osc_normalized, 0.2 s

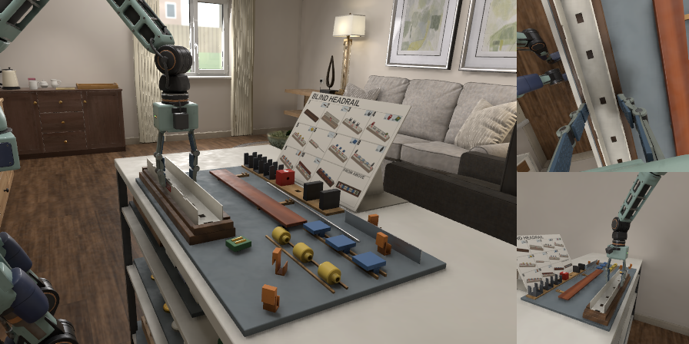R 413 -291 82, 0 1 -100, 98 -18 0, 64. Base. Camera -3 -1137 371, 60 75 -28, 79 -62 2

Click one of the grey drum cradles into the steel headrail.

[0.010, 0.001, 0.122, 0.003, -0.006, -0.007, 0.07, 0.000, 0.000, 0.000]
